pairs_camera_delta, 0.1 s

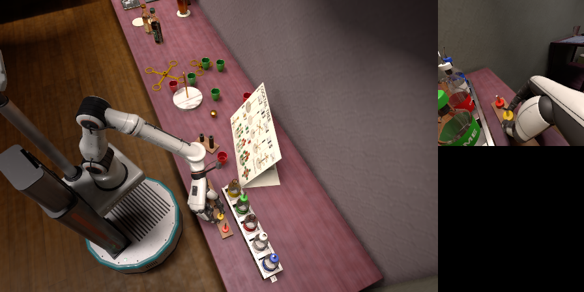R 0 303 1215, 58 65 49, -47 76 -46, 10, tips 22 44 176, 22 88 178, 9 63 98, -14 57 87, -30 57 78. Base. Camera 1235, -1 -53 -85

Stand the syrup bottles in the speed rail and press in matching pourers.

position x=+0 y=-7 z=-13 rotation rx=+0.0 ry=+0.1 rz=+0.0 grip=-10 thumb thumb_x=+1 thumb_y=+15 thumb_z=-4 index index_x=+2 index_y=-14 index_z=-4 middle middle_x=+0 middle_y=+0 middle_z=-4 ring ring_x=+0 ring_y=+1 ring_z=-4 little little_x=+0 little_y=+1 little_z=-3 | base forward=+0 left=+0 turn_left=+0.0
